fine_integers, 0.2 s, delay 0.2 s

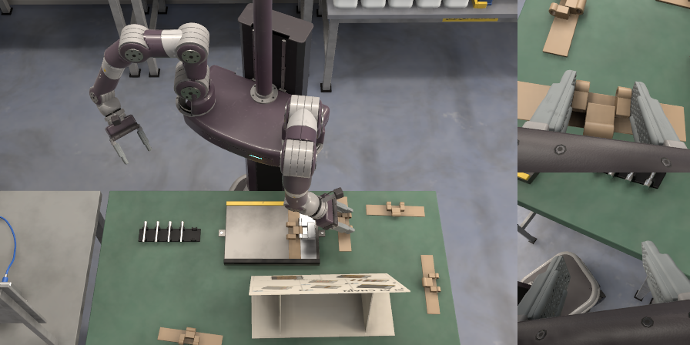R 269 -307 116, 37 67 -64, 88 -48 0, 77. L 180 403 75, -33 68 -66, 90 43 0, 57. Base. Camera 1042 543 1775, -46 -24 -86, -43 90 -2
26865,-30694,11571,-21621,-12809,-10143,7679,17999,40335,7492,-12584,-19937,-5653,5679,0,0,0

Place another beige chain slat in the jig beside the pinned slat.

26912,-30698,11563,-21627,-12811,-10145,7679,18703,38362,8475,-9406,-21835,-3868,4496,5,-5,-5
